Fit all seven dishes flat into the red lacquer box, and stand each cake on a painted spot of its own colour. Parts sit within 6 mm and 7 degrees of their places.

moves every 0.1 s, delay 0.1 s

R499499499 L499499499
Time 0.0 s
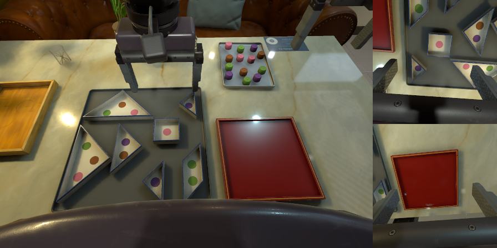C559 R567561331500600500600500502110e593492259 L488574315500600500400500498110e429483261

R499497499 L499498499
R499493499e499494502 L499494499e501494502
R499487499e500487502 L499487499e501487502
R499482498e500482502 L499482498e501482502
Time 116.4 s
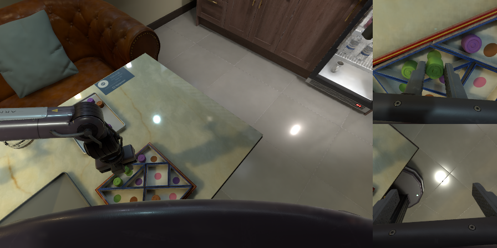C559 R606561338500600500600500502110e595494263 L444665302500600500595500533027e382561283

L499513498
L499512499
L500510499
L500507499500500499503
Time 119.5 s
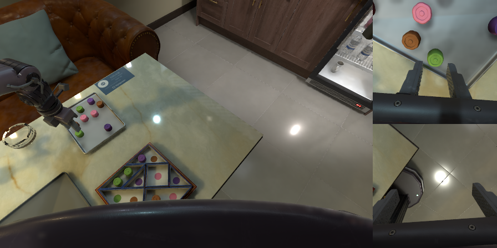C559 R606561338500600500600500502110e595494262 L384664343501600499595499468035e380556279

hold
hold
L501499498
hold
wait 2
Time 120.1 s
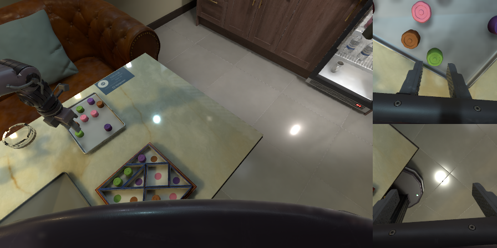C559 R606561338500600500600500502110e595494262 L385664343500600499595499468035e379556279

L501507499501500501500
L501515500
L500517500
L500515500500500500495
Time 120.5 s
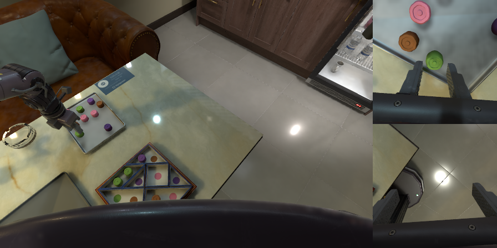C559 R606561338500600500600500502110e595494262 L385669343500600500595500468035e380557280

L500513499
L500509499
L501504499
hold
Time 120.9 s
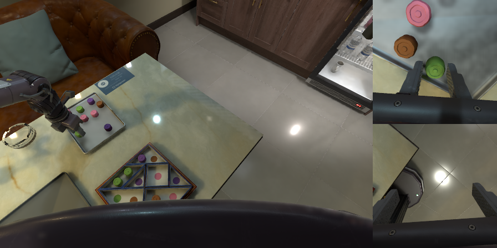C559 R606561338500600500600500502110e595494262 L385674343500600500595500468033e382560282

hold
hold
hold
hold
L500499499500500500497
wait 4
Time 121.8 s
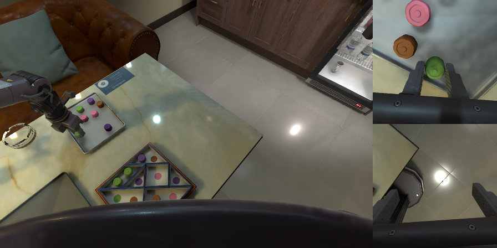C559 R606561338500600500600500502110e595494262 L385674343500600500595500468028e382560282

hold
hold
L500489499
L501479498
L508474491e493485489
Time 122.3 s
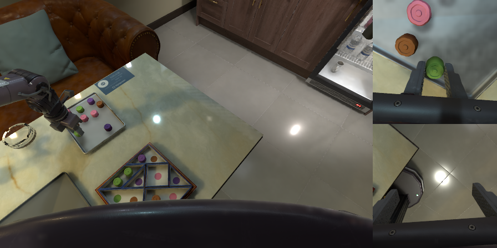C559 R606561338500600500600500502110e595494262 L385671343500600500595500468027e381559281

L515475480
L525482468500501500500
L533491459
L536496455500501499500
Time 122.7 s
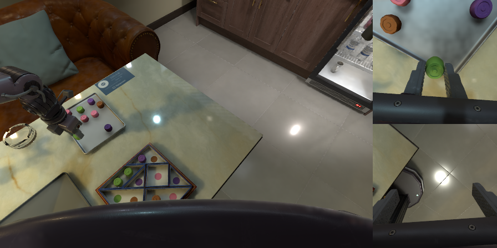C559 R606561338500600500600500502110e596494262 L393663332499600500595501467027e376555273

L537499455500502499500
L537500454500502500500
L537500454500502500500
L537500454499502500500
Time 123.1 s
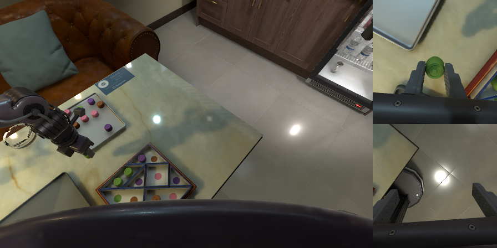C559 R606561338500600500600500502110e595494263 L409662313500600501594501465027e371555262

L537500454499502500500
L537501455500502499500
L536501457500502499500
L531501461
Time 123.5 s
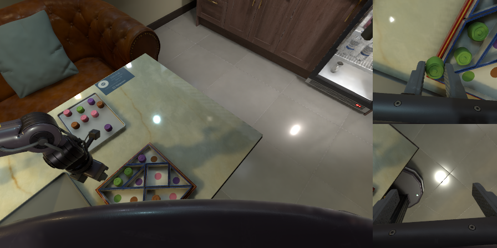C559 R606561338500600500600500502110e595494263 L426663293500600501593500462027e370557259

L526503467500501500500
L520505474
L514505482
L507503491
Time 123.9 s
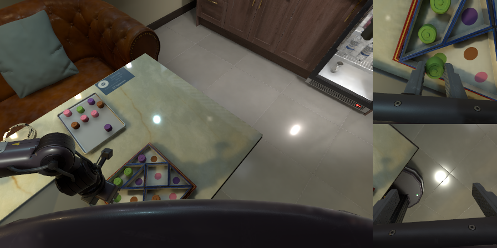C559 R606561339500600500600500502110e595494263 L436664280500600501592500461027e371560263

L502501497
hold
hold
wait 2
L499500500
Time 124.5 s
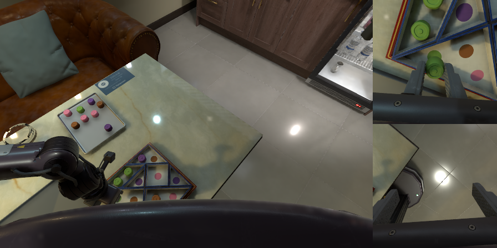C559 R606561339500600500600500502110e595494263 L437665278500600501592500461027e372561265

hold
hold
hold
L500506499
L499512499499500500500
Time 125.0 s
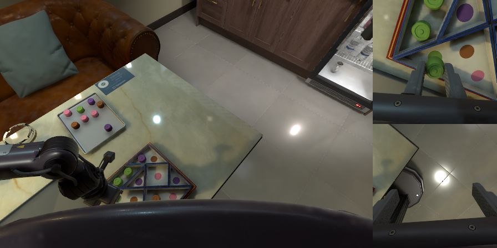C559 R606561339500600500600500502110e595494263 L437665279500600501592500461027e372561264

L499513499
L500512499
L500510498
L500507499500500500503
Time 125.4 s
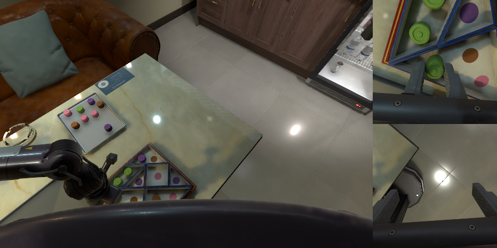C559 R606561339500600500600500502110e595494263 L437671279500600499592500461027e373563266

L500504499
hold
hold
hold
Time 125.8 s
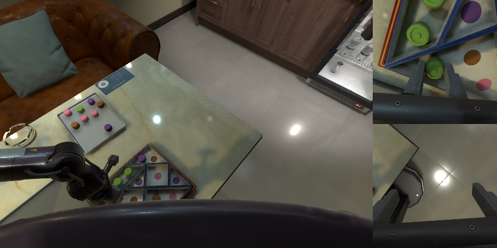C559 R606561338500600500600500502110e595494263 L437673279500600499592500461027e374564267

hold
hold
L500491500
L499482502
L496479511500501500500
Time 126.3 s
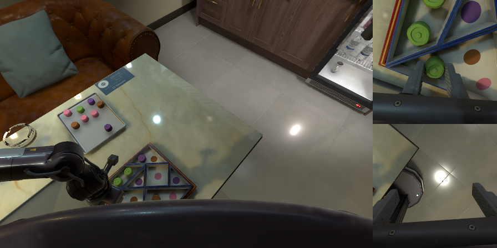C559 R606561338500600500600500502110e595494263 L437671279500600499592500461030e373564267

L492480525500502500505
L487486540500503500500
L483492551500504500500
L482497556500506500500
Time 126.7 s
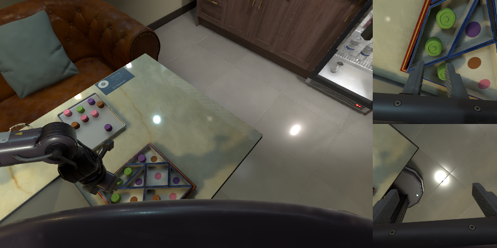C559 R606561339500600500600500502110e595494263 L434664290500600499591500459030e372560266

L482499557500507500500
L482499558501507500500e512494525
L482499557501508500500
L482499557501508500500
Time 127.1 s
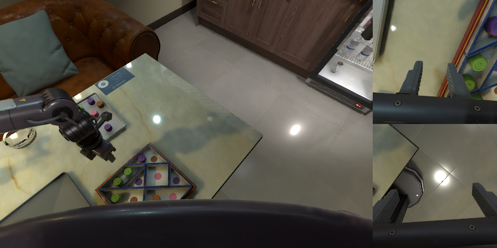C559 R606561338500600500600500502110e595494263 L426663315500600499586499450035e376557274

L482500555500507500500
L483501551500506501500
L485502544501505501500
L489504534501504500500
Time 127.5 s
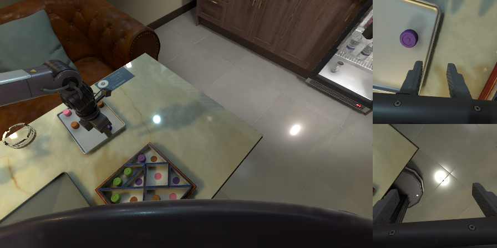C559 R606561338500600500600500502110e595494262 L418663340500600499580499440035e384557285

L492504524
L495502512
hold
hold
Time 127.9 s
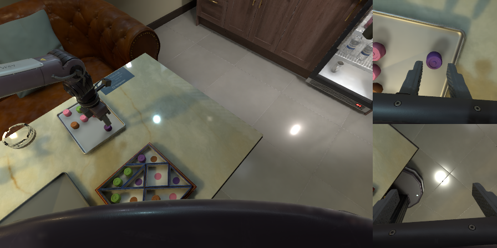C559 R606561338500600500600500502110e595494262 L414664351500600499578499438035e390558291

hold
hold
hold
L500507499
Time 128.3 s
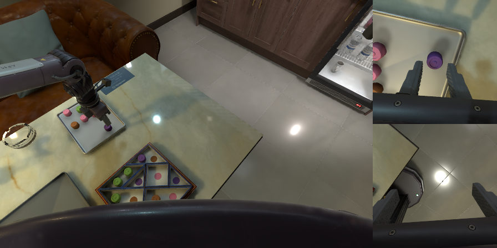C559 R606561338500600500600500502110e595494262 L414664352500600500578500438035e390558291

L500515499501500501500
L500518499
L499516499500500500495
L500513499
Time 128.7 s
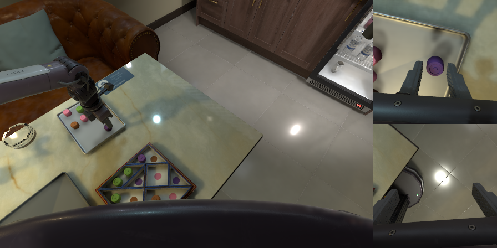C559 R606561338500600500600500502110e595494262 L414671352499600500578501438035e391561292

L500509499
hold
L500500499
hold
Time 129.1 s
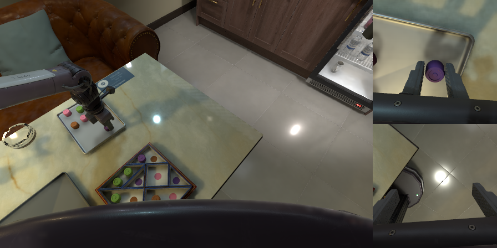C559 R606561338500600500600500502110e595494262 L414674352500600500578500437030e392563293

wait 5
L500499498
hold
hold
hold
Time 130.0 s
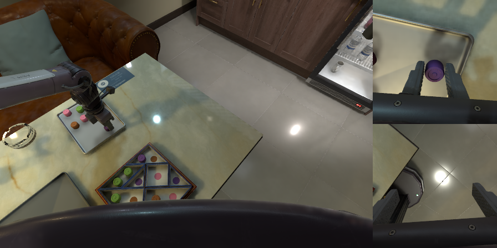C559 R606561338500600500600500502110e595494262 L414674351500600500578500438030e392563293

L500499499500500500497
hold
hold
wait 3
L500488498
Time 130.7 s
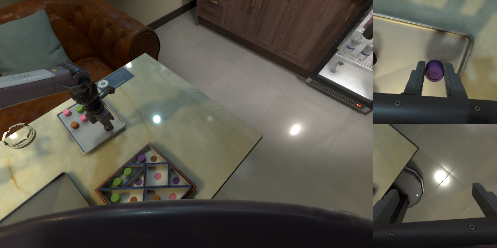C559 R606561338500600500600500502110e595494262 L414674351500600500578500438028e392563293

L502476497
L513473490501500499500e493485496
L526476479
L538484470500501500500
